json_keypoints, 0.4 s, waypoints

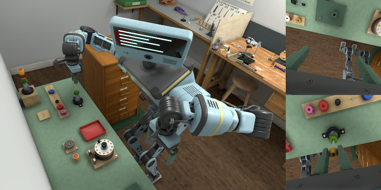R 421 -303 176, 0 0 -100, 1 -100 0, 22. L 346 378 296, 0 0 -100, 0 -100 0, 110. Base. Camera 705 660 944, -49 -57 -66, -82 57 11
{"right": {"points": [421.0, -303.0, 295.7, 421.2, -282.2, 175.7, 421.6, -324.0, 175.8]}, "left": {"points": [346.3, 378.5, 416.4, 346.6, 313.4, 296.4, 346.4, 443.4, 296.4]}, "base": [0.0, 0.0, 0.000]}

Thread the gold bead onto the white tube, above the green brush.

{"right": {"points": [420.7, -302.7, 280.0, 421.0, -284.4, 160.0, 421.4, -321.4, 160.1]}, "left": {"points": [346.6, 378.6, 416.2, 346.8, 313.6, 296.3, 346.6, 443.6, 296.2]}, "base": [-0.1, 0.0, 0.000]}
